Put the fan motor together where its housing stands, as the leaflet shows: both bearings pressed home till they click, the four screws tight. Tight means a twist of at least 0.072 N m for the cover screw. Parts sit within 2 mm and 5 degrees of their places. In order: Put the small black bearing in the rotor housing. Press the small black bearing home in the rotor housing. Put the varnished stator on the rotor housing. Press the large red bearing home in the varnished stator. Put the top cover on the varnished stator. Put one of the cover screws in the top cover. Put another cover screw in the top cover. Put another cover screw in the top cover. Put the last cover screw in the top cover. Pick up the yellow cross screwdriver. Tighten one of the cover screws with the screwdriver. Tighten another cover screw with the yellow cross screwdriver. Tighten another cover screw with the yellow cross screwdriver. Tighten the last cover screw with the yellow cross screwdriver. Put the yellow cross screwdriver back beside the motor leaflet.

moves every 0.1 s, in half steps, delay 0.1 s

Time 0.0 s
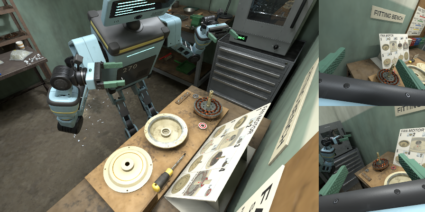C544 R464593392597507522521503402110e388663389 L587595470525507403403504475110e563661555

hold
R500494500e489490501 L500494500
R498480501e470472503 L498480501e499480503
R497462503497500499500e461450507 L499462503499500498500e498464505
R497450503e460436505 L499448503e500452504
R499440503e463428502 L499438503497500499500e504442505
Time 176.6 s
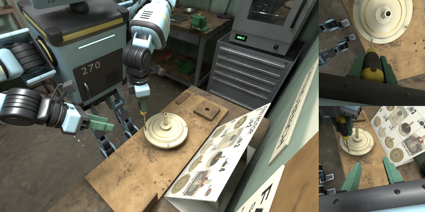C544 R460602336574561528556466425047e343565321 L482621372500600499526499403032e508533437

L499512503
L499520503500508500500
L500514500500546500500
L500510500502588499500
L502510499502608499500
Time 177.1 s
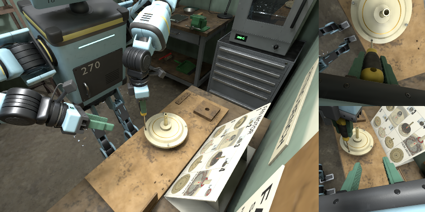C544 R460602336574561528556466425047e343565321 L482623372500600499512499401032e509535437

L502510499501612502500e526534499
L503508501501614502500e525532502
L500508500500614500500e522532499
L500508500500614500500e520530500
L500508500500612500500
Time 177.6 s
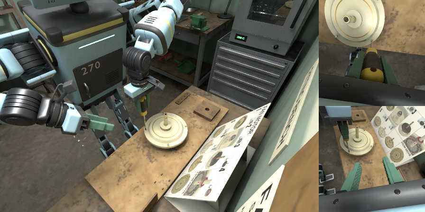C544 R460602336574561528556466425047e343565321 L482623372500600500422500438032e516543437

L500508500500612500500
L500508500500614500500
L502508499500614500500
L502508499500614500500e513526500
L502508499500614500500e512524501
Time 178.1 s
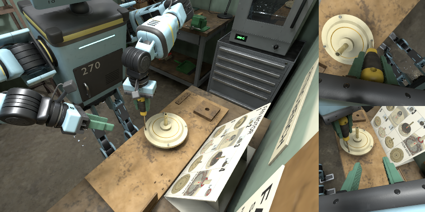C544 R460602336574561528556466425047e343565321 L482623372500600500407500536032e520551437

L500508500500614500500e508522498
L500508500500612500500
L500508500500612500500
L500508500500614500500
L502508499500614500500
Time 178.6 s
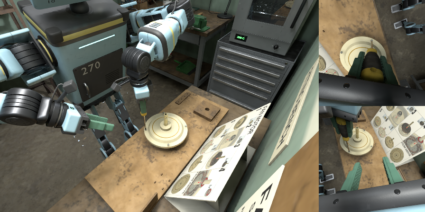C544 R460602336574561528556466425047e343565321 L482623372500600500484500599032e522556437

L503508501500614500500e508518503
L503508501499614503500e508516503
L500508500500612500500
L500508500500606500500
L500508500500570500500
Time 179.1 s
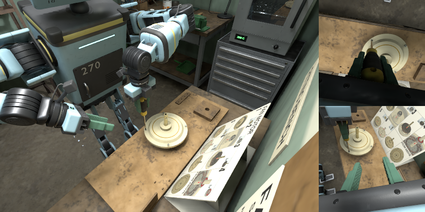C544 R460602336574561528556466425047e343565321 L482623373500600500577500564032e524560437

L500500500500500500500
hold
hold
hold
hold
L500500500500502500500
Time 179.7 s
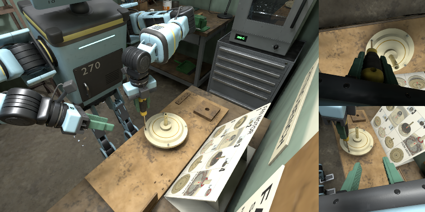C544 R460602336574561528556466425047e343565321 L482623373500600500588500548032e524562437

L500498500500508500500
L500498500500514500500
L500492500
L500488500
L499486498
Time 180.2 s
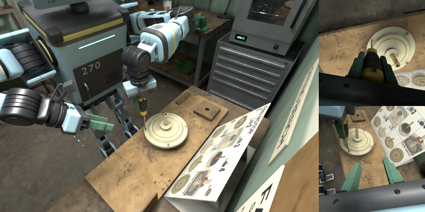C544 R460602336574561528556466425047e343565321 L482622373500600500591500542032e524562437

L500488500500492500500
L501490502500452500500
L504494505500408500500e499480507
L509494509500386500500
L513492514498384501500
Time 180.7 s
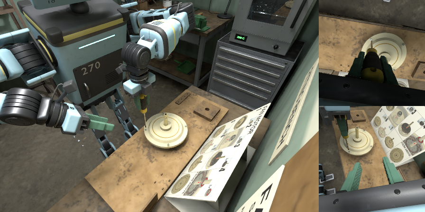C544 R460602336574561528556466425047e343565321 L483619373501600500563500578032e524559438

L516492519498382501500e508474523
L522490523500384500500e508468527
L523490527501384502500e510470531
L527492529500382500500e512472536
L529494533500382500500e511470537
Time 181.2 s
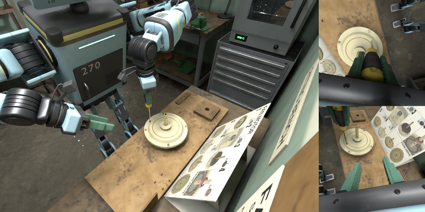C544 R460602336574561528556466425047e343565321 L488617379500600500459500591032e526551444

L529494535500382500500
L529498535500382500500
L529498535500382500500
L529502535500384500500e505472540
L528502531500384500500e502470537
